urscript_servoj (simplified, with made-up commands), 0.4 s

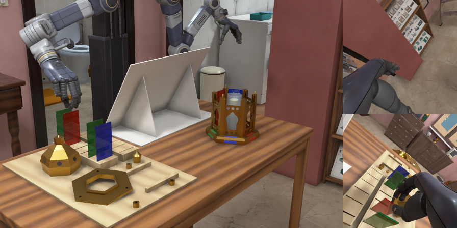R joints 93 73 -73 53 96 -60 -46, 414 -679 161, 11 0 -99, 99 -7 11, 13, tips 15 33 124, 24 61 125, 6 61 125, -10 40 66, -22 39 59. L joints 79 20 -11 119 9 -102 -3, 244 548 172, 0 0 -100, -50 -86 0, 96, tips 15 12 123, 21 -106 124, 4 -106 125, -13 -107 122, -28 -104 102. Torso joints 608. Base. Camera 1395 -1450 553, -58 75 -33, 79 61 1
right: servoj([1.6255, 1.2719, -1.2786, 0.9300, 1.6793, -1.0483, -0.8070])
right: rq_move(219)
right: set_thumb([0.015, 0.033, 0.124])
right: set_index([0.024, 0.061, 0.125])
right: set_middle([0.006, 0.061, 0.125])
right: set_ring([-0.010, 0.040, 0.066])
right: set_little([-0.022, 0.039, 0.059])
left: servoj([1.3849, 0.3536, -0.1951, 2.0785, 0.1516, -1.7801, -0.0557])
left: rq_move(0)
left: set_thumb([0.015, 0.012, 0.123])
left: set_index([0.021, -0.106, 0.124])
left: set_middle([0.004, -0.106, 0.125])
left: set_ring([-0.013, -0.107, 0.122])
left: set_little([-0.028, -0.104, 0.102])
set_torso([0.608])
set_base([0.000, 0.000, 0.0000])

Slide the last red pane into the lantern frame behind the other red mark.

right: servoj([1.6197, 1.2169, -1.2927, 0.9069, 1.6658, -1.0042, -0.8511])
right: rq_move(218)
right: set_ring([-0.010, 0.040, 0.065])
right: set_little([-0.021, 0.039, 0.059])
left: servoj([1.3860, 0.3526, -0.1943, 2.0788, 0.1523, -1.7795, -0.0569])
set_base([0.000, 0.000, -0.0001])
